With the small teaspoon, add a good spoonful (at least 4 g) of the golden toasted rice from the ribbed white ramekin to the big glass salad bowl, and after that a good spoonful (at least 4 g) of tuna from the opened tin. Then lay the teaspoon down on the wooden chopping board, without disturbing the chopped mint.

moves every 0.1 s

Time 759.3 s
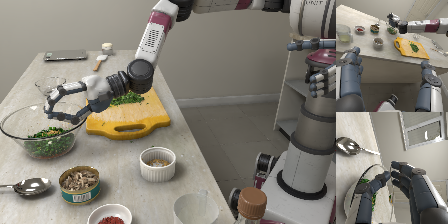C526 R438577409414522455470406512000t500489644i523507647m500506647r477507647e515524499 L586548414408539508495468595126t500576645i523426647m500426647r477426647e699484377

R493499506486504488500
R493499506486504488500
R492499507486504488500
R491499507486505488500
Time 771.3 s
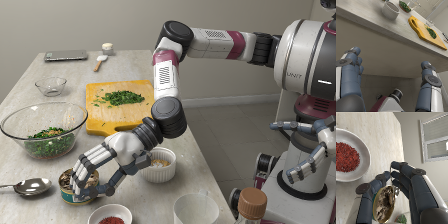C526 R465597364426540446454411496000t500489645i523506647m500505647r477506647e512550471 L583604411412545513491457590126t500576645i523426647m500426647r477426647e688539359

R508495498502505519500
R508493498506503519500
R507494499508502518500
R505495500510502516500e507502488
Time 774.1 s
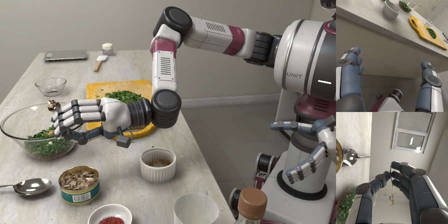C526 R450576388406504467504403477000t500489645i523507647m500506647r477506647e510541480 L583604411412545513492457590126t500576645i523426647m500426647r477426647e688539359

R477501527500505501500
R478500527499504501500
R479500525495504497500e493505519
R482500522491505493500
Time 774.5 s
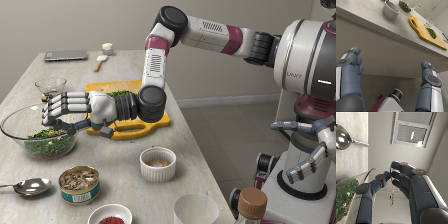C526 R440577400404504473502402480000t500489645i523507647m500506647r477506647e507542488 L583604411412545513492457590126t500576645i523426647m500426647r477426647e688539359

R486501517488504490500
R491501511486503489500
R493500508485502489500
R495500506485502489500
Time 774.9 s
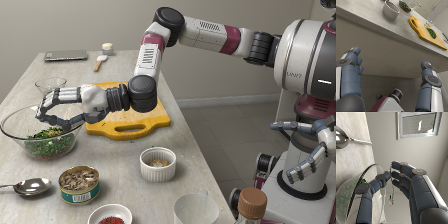C526 R436577405404513476488401496000t500489645i523507647m500506647r477506647e506543494 L583604411412545513492457590126t500576645i523426647m500426647r477426647e688539359

R496500505485502489500
R496500505485502489500
R495500506485502489500
R495500507485503489500
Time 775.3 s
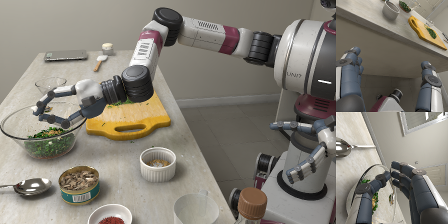C526 R434578408406524474470407521000t500489645i523507647m500506647r477506647e505544498 L583604411412545513492457590126t500576645i523426647m500426647r477426647e688539359

R494500507485504489500r500496498
R494500507485504490500
R493500508485504490500
R493499509484505491500
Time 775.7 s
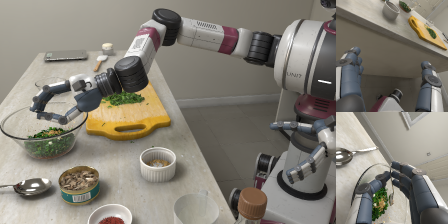C526 R431578411409532473459420543000t500489645i523507647m500506647r477506647e504545502 L583604411412545513492457590126t500576645i523426647m500426647r477426647e688539359

R493499509484505491500e497508510
R492499509485506491500
R491499510485506491500
R492497510484506492500
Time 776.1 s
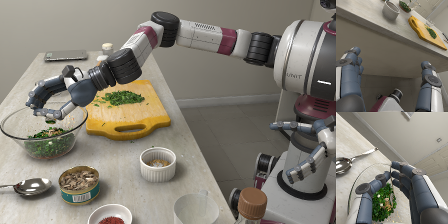C526 R428577415412538473453438563000t500489645i523507647m500506647r477506647e503547506 L583604411412545513491457590126t500576645i523426647m500426647r477426647e688539359

R493498511484506492500
R492499510485506492500
R491499509485507492500
R492498510484507491500
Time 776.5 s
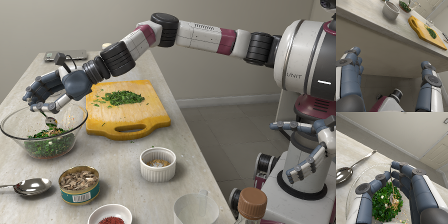C526 R424577419414542472454460579000t500489645i523507647m500506647r477506647e503549510 L583604411412545513491457590126t500576645i523426647m500426647r477426647e688539359

R492498510484506491500
R492499510485506492500
R493500508488505493500
R495499506491504495500
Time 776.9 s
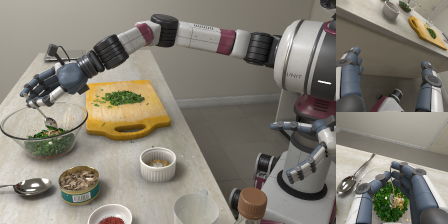C526 R421577422417546470458481589000t500489645i523507647m500506647r477506647e503550513 L583604411412545513492457590126t500576645i523426647m500426647r477426647e688539359

R498499503495502498500
hold
R500500500500500500500
hold
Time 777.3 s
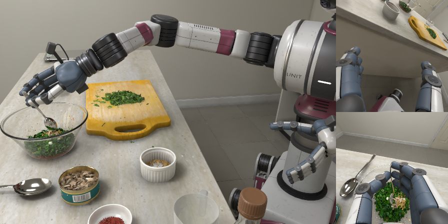C526 R421576423417547469459488591000t500489645i523507647m500506647r477506647e503550514 L583604411412545513492457590126t500576645i523426647m500426647r477426647e688539359

hold
hold
R505491496502497501500
R510481490504494503500
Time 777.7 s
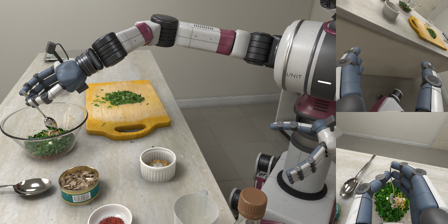C526 R421575423418547468458487590000t500489645i523507647m500506647r477506647e503549514 L583604411412545513491457590126t500576645i523426647m500426647r477426647e688539359

R516471484506490505500
R520466480507488506500
R522469478508486507500
R524477478509485507500
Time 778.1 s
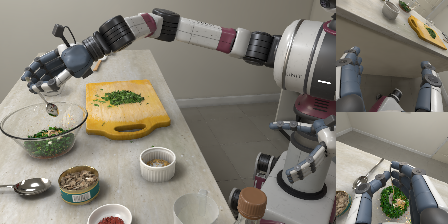C526 R428563416419544461447477582000t500489645i523507647m500506647r477506647e504544513 L583604411412545513492457590126t500576645i523426647m500426647r477426647e688539359

R524487477510485508500
R523494477509485508500e500499497
R523501477509485507500
R523505477509485507500
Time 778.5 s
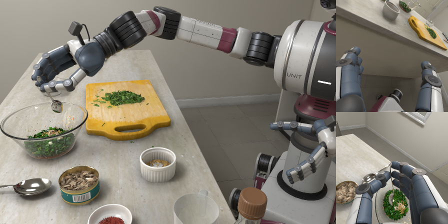C526 R439559405425541448434458562000t500489645i523507647m500506647r477506647e504543512 L583604411412545513491457590126t500576645i523426647m500426647r477426647e688539359

R524506476509485507500
R524507477509485507500
R523508477509485508500
R523508477509485508500
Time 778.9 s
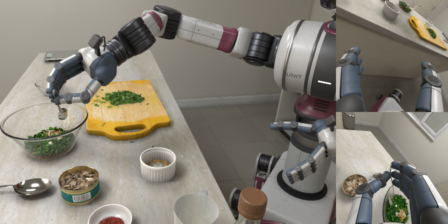C526 R448561396432541439428445543000t500489645i523507647m500506647r477506647e504542509 L583604411412545513491457590126t500576645i523426647m500426647r477426647e688539359

R524509476510485507500
R523510477510485507500
R523512477509485507500e501499488
R523515477509485507500e500503487
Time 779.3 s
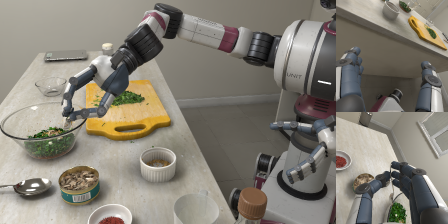C526 R460566385443543430429431516000t500489645i523507647m500506647r477506647e505540504 L583604411412545513491457590126t500576645i523426647m500426647r477426647e688539359

R523519477509485507500e501501486
R522522477509485507500e502499485
R522523478509485507500e502500483
R521525480508487506500
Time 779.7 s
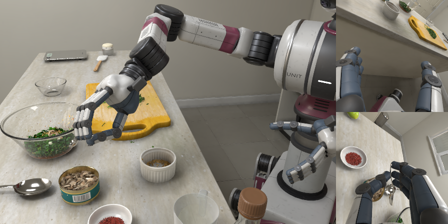C526 R470575375454547425436424491000t500489645i523507647m500506647r477506647e505541498 L583604411412545513491457590126t500576645i523426647m500426647r477426647e688539359

R515526484506490505500
R510527490504493503500
R505522496
R502516499
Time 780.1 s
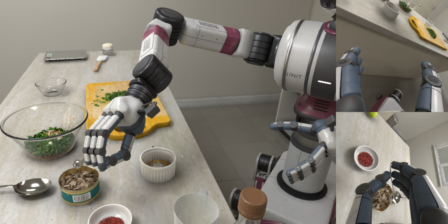C526 R474586370459550424442421480000t500489645i523507647m500506647r477506647e506543493 L583604411412545513491457590126t500576645i523426647m500426647r477426647e688539359

R500509500
R500503500
hold
hold
